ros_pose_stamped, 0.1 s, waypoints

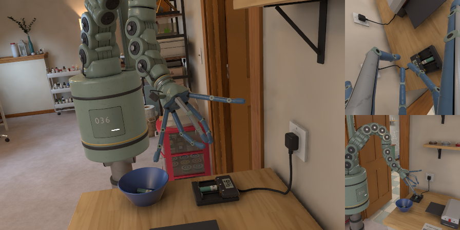R 499 322 171, 61 42 -67, -77 14 -62, 26, tips 0 -19 191, 137 -44 167, 11 16 191, -11 16 192, -137 -44 167. Camera 1218 210 488, -95 4 -31, 8 99 -11
pose: {position: {x: 0.4988, y: 0.3220, z: 0.1707}, orientation: {x: -0.653, y: 0.640, z: -0.077, w: 0.398}}
gripper: {position: 0.0259}
thumb: {thumb_x: 0.0000, thumb_y: -0.0186, thumb_z: 0.1912}
index: {index_x: 0.1367, index_y: -0.0444, index_z: 0.1672}
middle: {middle_x: 0.0113, middle_y: 0.0156, middle_z: 0.1914}
ring: {ring_x: -0.0115, ring_y: 0.0158, ring_z: 0.1920}
little: {little_x: -0.1366, little_y: -0.0444, little_z: 0.1672}

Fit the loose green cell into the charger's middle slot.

pose: {position: {x: 0.4993, y: 0.3227, z: 0.1780}, orientation: {x: -0.647, y: 0.637, z: -0.078, w: 0.412}}
gripper: {position: 0.0262}
index: {index_x: 0.1391, index_y: -0.0452, index_z: 0.1647}
middle: {middle_x: 0.0115, middle_y: 0.0162, middle_z: 0.1912}
ring: {ring_x: -0.0124, ring_y: 0.0160, ring_z: 0.1918}
little: {little_x: -0.1396, little_y: -0.0457, little_z: 0.1641}
